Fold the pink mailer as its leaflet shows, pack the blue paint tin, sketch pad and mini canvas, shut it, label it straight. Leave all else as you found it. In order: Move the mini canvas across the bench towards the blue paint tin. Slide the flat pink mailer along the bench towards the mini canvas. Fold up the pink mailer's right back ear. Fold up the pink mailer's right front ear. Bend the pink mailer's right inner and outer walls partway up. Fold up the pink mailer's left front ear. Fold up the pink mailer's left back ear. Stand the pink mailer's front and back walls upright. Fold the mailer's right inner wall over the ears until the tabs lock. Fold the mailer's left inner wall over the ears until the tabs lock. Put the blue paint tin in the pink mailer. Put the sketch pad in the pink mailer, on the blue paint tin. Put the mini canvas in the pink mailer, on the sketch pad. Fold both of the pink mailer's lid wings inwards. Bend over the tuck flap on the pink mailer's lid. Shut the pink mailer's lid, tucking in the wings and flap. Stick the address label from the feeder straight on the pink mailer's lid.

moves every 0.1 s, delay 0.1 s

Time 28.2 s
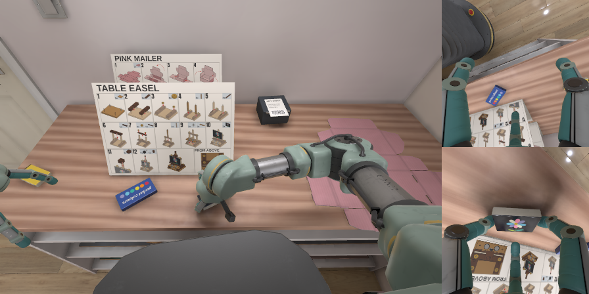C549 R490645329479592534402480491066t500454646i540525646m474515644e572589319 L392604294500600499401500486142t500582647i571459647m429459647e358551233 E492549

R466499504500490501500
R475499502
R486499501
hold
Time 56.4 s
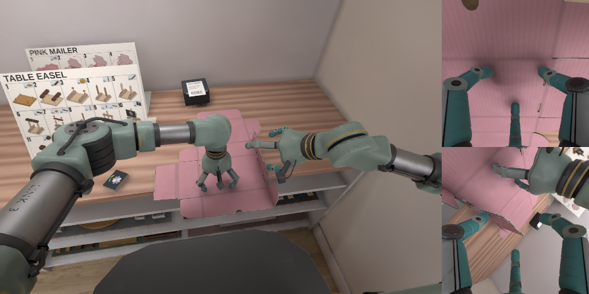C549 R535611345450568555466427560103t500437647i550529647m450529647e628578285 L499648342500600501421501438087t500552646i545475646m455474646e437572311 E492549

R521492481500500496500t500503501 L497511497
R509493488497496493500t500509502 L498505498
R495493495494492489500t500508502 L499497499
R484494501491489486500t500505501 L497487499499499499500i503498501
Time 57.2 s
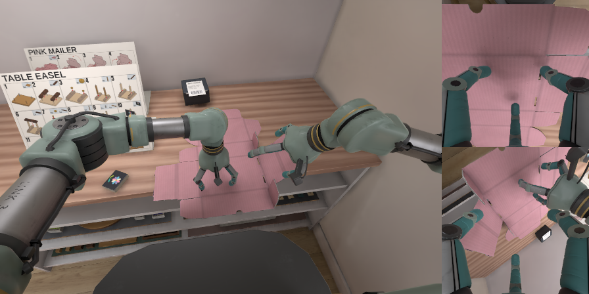C549 R537607337461584538442445560120t500432647i559534646m442534647e625570291 L497642341504600500422503437094t500555646i548473646m452472647e432568310 E492549

R481500503491488485500 L478493496499494479500
R481507507490488485500 L479494497499494478500
R481513510490488485500 L479494497499494478500
R480517512491488485500 L480494496499494478500
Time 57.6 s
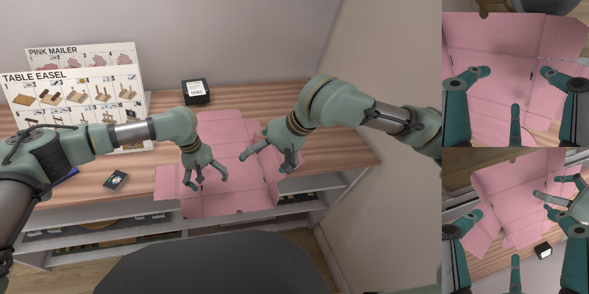C549 R532608338472593523424464555120t500432646i559534646m442534647e614566306 L491639340529596500430521432095t500555646i548472646m452472646e414573303 E492549

R480518512491488485500 L479494496499494479500
R480519511491488485500 L479495496499494479500
R481520511491488486500 L479495496499494478500
R484526509493491488500 L480495496499494478500
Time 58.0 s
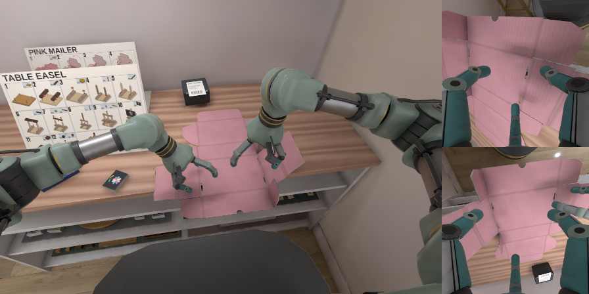C549 R525615342488599508412486545120t500432646i559534646m442534647e598565317 L484637339553585502443537427095t500555646i548472646m452472646e399581292 E492549

R489533506495494492500 L480495496499494478500
R495541502498497496500e483530499 L480495496499494479500
R499545500e490537493 L481495496499494479500
R501548499e493539490 L481494496499494479500
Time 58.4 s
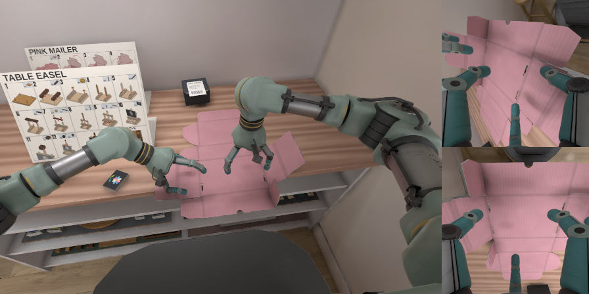C549 R521626345500600500407500537120t500432646i559534646m442534647e588570321 L478635338574567505461549422095t500555646i548472646m452472646e390589280 E492549

R501546499e493535490 L482495496499494478500
R500532499500500500500e495525492 L481496496499494478500
L482496497500495479500
L488496497500496486500
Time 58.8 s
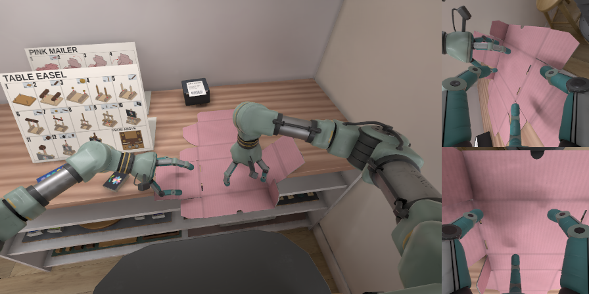C549 R521643345500600500407500537120t500432646i559534646m442534647e586582317 L471633337588546511481556419095t500555646i548472646m452472646e386597269 E492549

L495497498
hold
hold
hold
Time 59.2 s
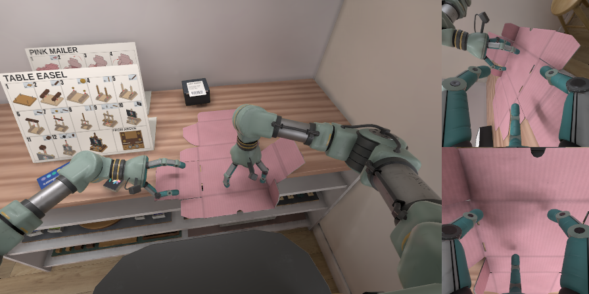C549 R521644345500600500407500537120t500432646i559534646m442534647e586583317 L468632337593534514491558419095t500555646i548472646m452472646e386600264 E492549

R501499499
hold
R502498498
hold
L502499498
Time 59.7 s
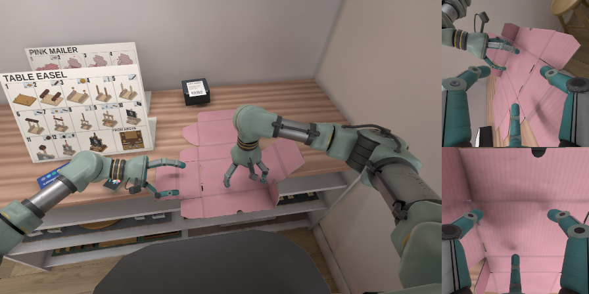C549 R521644345500600500407500537120t500432646i559534646m442534647e586583317 L468632337593534514491558419095t500555646i548472646m452472646e386600264 E492549

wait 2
L500498499
hold
Lt500503500i503498500m498499500
Lt500518499i515491499m485492499
Lt500536493i532482493m468482493
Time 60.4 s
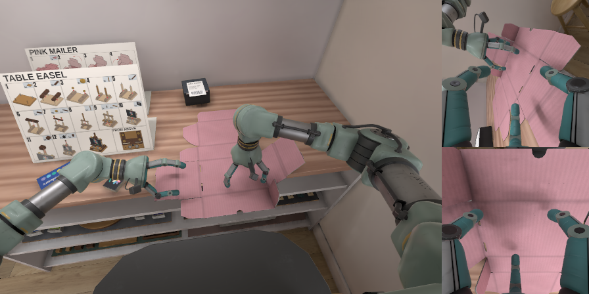C549 R521643345500600500407500537120t500432646i559534646m442534647e586583317 L468632336593534514491557419096t500556646i548472647m451472646e386600264 E492549

Lt500545484i538478486m460477485
Lt500536482i534480483m466480483
Lt500521486i521488486
L501499499m491495493
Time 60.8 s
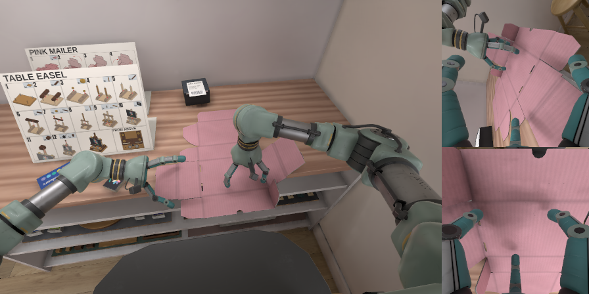C549 R521643345500600500407500537120t500432646i559534646m442534647e586583317 L468632336593534514491558419142t500598635i586450636m413450636e386600264 E492549

Lt500508493
Lt500502497
hold
R501503499 L502506497502501498500
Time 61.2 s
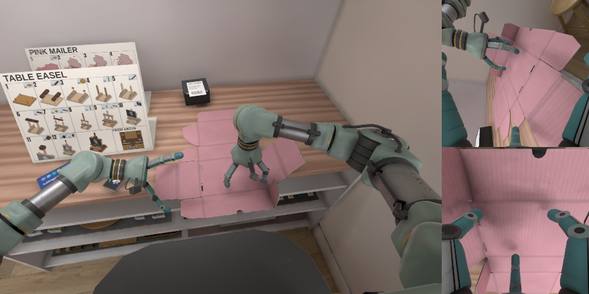C549 R521643345500600500407500537120t500432646i559534646m442534647e586583317 L468632336593535514491558419142t500609627i595445629m404445629e386600264 E492549

R501510499 L505520493506502495500
R501515499 L510525493508502493500
R500515499 L516516498506501493500
R500512499 L520503504503500494500
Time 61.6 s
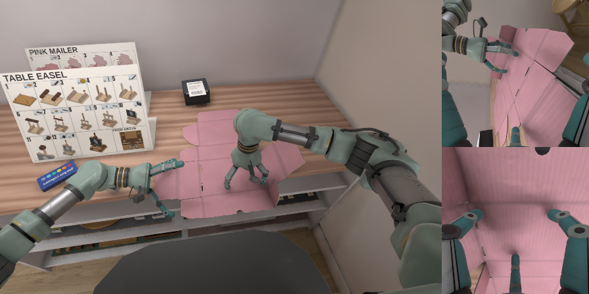C549 R522647345500600500407500537120t500432646i559534646m442534647e586585316 L470639335595528514493563423142t500608627i595445629m404445629e389606262 E492549

R500511499 L522497506501500494500
R501512498m499501500 L519492506499500495500
L512482507496499497500
R502512498i500501501m499502500 L509472508493498497500e495488512
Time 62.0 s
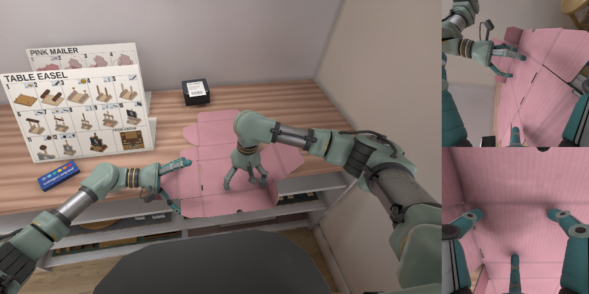C549 R521648347500600501407499537119t500431646i559533646m442533646e585586317 L477638338597521514497564424142t500609627i595445629m404445629e396611265 E492549

Rt500501501 L511469508492498496500
Ri500502501m498503500 L518473508492498494500
L524480508493499492500
Rm498504501 L529488507495499492500e523513508
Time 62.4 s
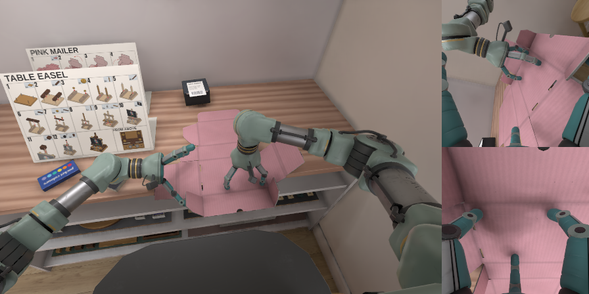C549 R521648347499600501407499537119t500431646i559533646m442532646e585586317 L482628341597517514502557418142t500609627i595445629m404445629e395607269 E492549

Ri500503501 L532495507496499492500e529518507
L533504506498499494500e531519506
Rm497504500 L531512505499499496500t500501500
Rt500501501i499503501 L528518504500500497500
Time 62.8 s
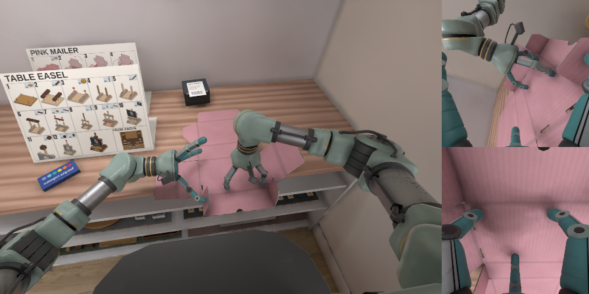C549 R521648347499600501407499537119t500432647i559533647m442533647e585586317 L493626343599509514507553416142t500609627i595445629m404445629e403612272 E492549

Rm496505500 L523523503
L517522502
Ri499504500m496505499 L509514501
Rt500501500 L497503499500499501500t500499500
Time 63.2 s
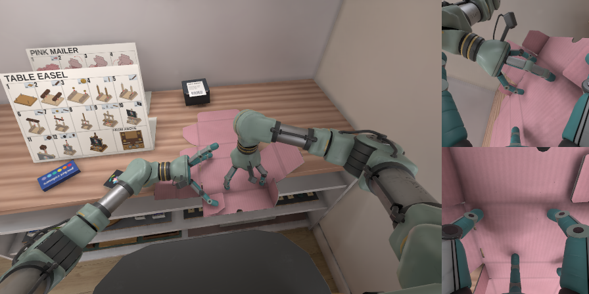C549 R521648347499600501407499537120t500432647i559533647m442534647e585586317 L500634344599507514508553415142t500610627i595445629m404445629e413617273 E492549

Rm497504499 L483497496501499503500
L472494493502500504500t500499500
Rm498502500 L468493491503500505500
L470494490504501505500
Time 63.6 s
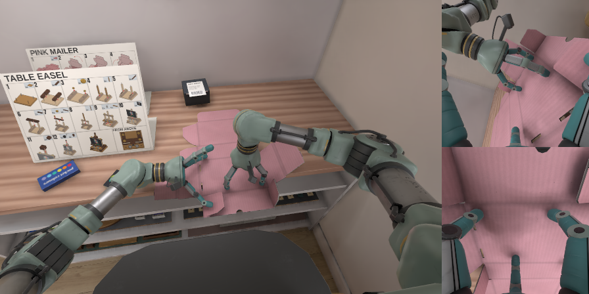C549 R521648347500600500407499537121t500432647i559534646m440535646e585586317 L494633343598510514507554416142t500608627i595445629m404445629e409616271 E492549

Rm499502500 L475498490505501505500
L484506489507502506500
Ri499504501m499501500 L496517488509502508500
L510520490509502508500
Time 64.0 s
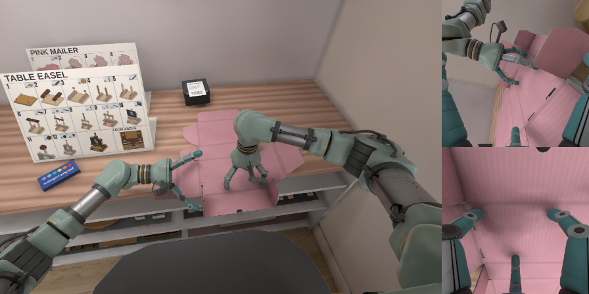C549 R521648347500600500407499537121t500432647i559534646m440535646e585586317 L486634339598516514502560420142t500608627i595445629m404445629e401614267 E492549

Rm500501500 L523513496506501505500
L526500502500500502500e510500510
Ri500505500 L520487507494499500500
Rm501500500 L509479512490498499500
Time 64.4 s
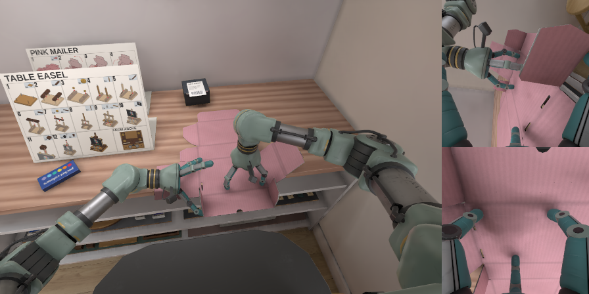C549 R521648347499600500407499537121t500432647i559534647m440535646e585586317 L493638337597521514497564423142t500608627i595445629m404445629e404616267 E492549

L502474517488497498500
L499474524488496497500
Rm501500501 L498475530489496497500
Rm502500501 L499481527492497498500
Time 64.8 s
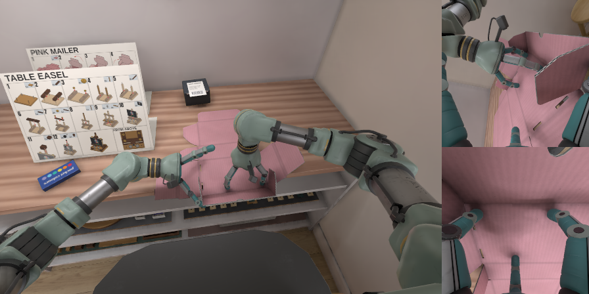C549 R522648347499600500407500537121t500432646i559533647m440535646e585586317 L493631343597522513499554416142t500609627i595445629m404445629e403611273 E492549

L501487518
Rm503499501 L502492508497498499500
Ri500505500m503499502 L503495503
hold
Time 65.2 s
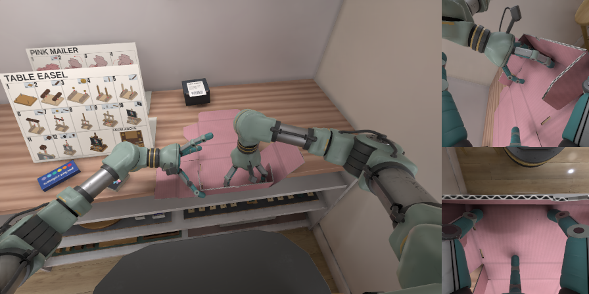C549 R521648347499600500407500537121t500432646i558534647m439535646e585586317 L492628348597522513500550413142t500609627i595445629m404445629e405607278 E492549

Rm504499502
Rt500502501i501505500 L495496501
L481498499
Rm505499501 L465503500
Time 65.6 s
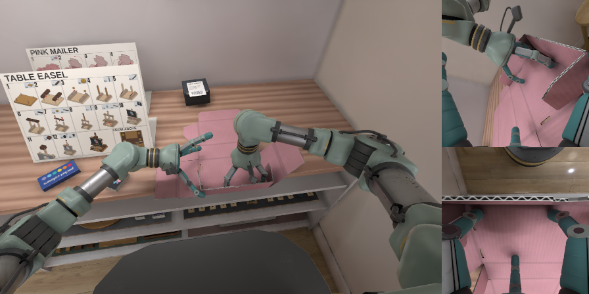C549 R521648347499600500407499538121t500432647i558534647m439535647e585586317 L491628348597522514501550413142t500609627i595445629m404445629e404607278 E492549

L452511504498499499500
Rm506498501 L446517509497499499500e499504495
L443521513e509507500
R501513497503499500500t500501500i501504500m506498501 L455518511497500500500e513507504
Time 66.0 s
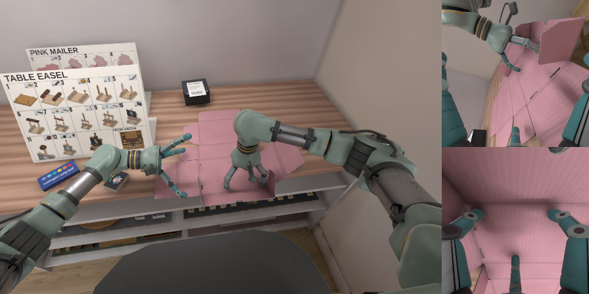C549 R521648347500600500407500537121t500432647i559534647m440535647e585586317 L474632350597521514503547412142t500609627i595445629m404445629e400607274 E492549

R502512496509499501500m506497501 L477510507498500500500
R502512495515500502500 L497503502
R502512494518500502500 L506500501
R502512495515500501500 L510499501
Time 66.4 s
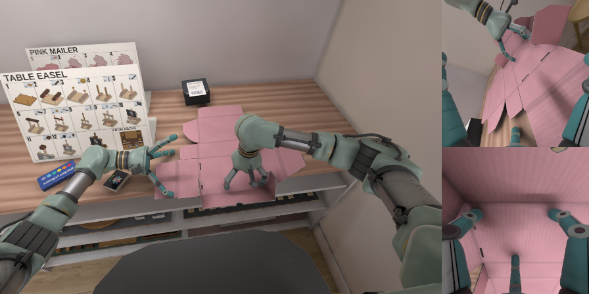C549 R521648347498599512407493537121t500432646i560534646m441534646e588587315 L466635352597521514503546411142t500609627i595445629m404445629e404609275 E492549

R501512496509500501500t500502501 L517500501
Rm506497501 L522499502
L525500502
Ri500504500 L521493501502500500500
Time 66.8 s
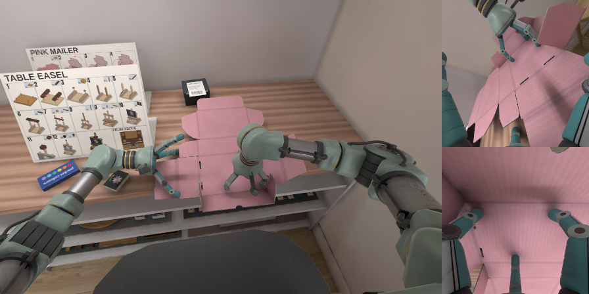C549 R521648346496597523407488536121t500432646i559535646m440535646e591590313 L471636353597521514503546411142t500609627i595445629m404445629e406610276 E492549

L513483496505501501500
R501512499499500499500i499504501m507497502 L508475495506501500500
R500512499496500499500t500502501 L511474496506501498500m501500500
R500512500493500499500i499503501 L519479500505501495500
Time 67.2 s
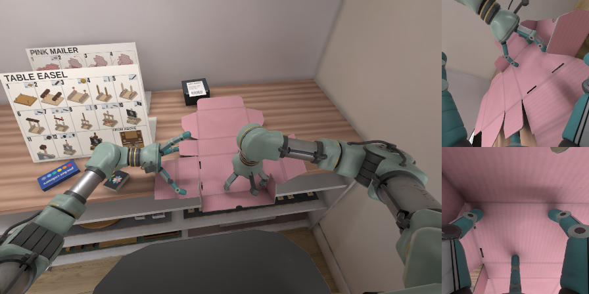C549 R521648346496597522407489536121t500432647i559535646m440535646e591589313 L476630352597521514502550414142t500609627i595445629m403445628e405610275 E492549

R500513501490500498500 L526488505504501493500
R500513500488500498500 L530496507502501492500m501499500
R501513500486500498500m508497502 L531504509500500493500m500498499
R501513499488500498500 L530509508499500495500
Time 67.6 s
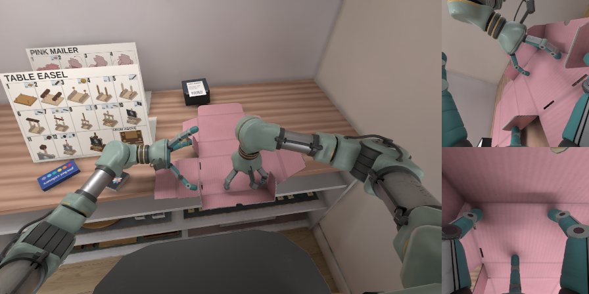C549 R521648347498599510407494537121t500432647i559534647m440534646e588587315 L485626353598512514506553416142t500609627i595445629m405446629e410612276 E492549

R501513498492500498500 L530512507499500496500
R501513497496500499500t500503501i499503500m508497502 L528516504t500501500
L524521503m499498499
L517520501501500499500
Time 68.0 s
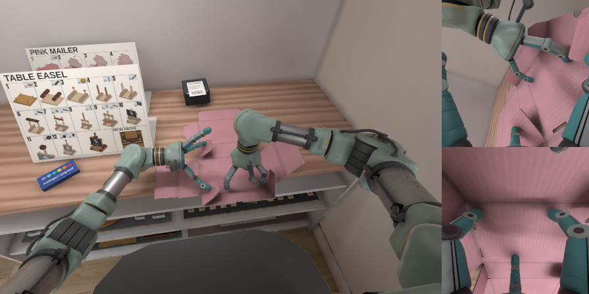C549 R521648347499600501407499537121t500432647i559534647m440534647e585586317 L495630356599508514508552415142t500609627i595445629m406444629e420615279 E492549

Rm508497502 L509513500
L496504499500501500500
Rm509496502 L482499497499502501500m500501500
Rt500503500 L469497495498503502500t500502498m500502500
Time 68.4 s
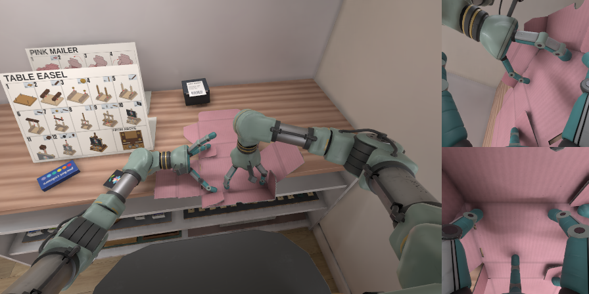C549 R521648347500600501407499537121t500432647i560534646m441534647e585585317 L497635356599507514508553415142t500608629i595445629m404443628e425616280 E492549

L463495494498503502500t500502498
Ri498502500 L462495494498503502500t500502498m499502499
L463495495498503501500t500502498
R501512496503500500500i498502501 L470496498497504502500t500500499e492490506
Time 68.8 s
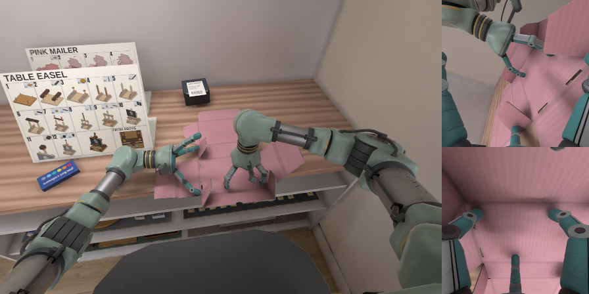C549 R521648347499600501407499537121t500432646i560534646m441534647e585586317 L485634354599510510504551414142t500609627i595445629m407446630e418614280 E492549

R501512495508500501500 L483499501497505503500t500500499m497498498e503489513
R502512494514500502500t500504501i497502501 L496502503496506505500t500501500e511488519
R502512494517500502500m509496501 L502504505496507505500e515485523
R502512495515500501500 L507503505496506505500e515487520
